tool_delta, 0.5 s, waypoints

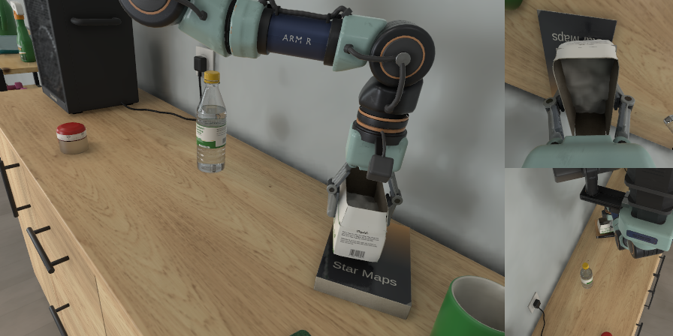R 180 296 443, 0 100 1, -98 0 22, 65. Base. Camera 380, 3 46 89, 100 -7 0

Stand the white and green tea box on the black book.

R512473524501501516498 B500500500
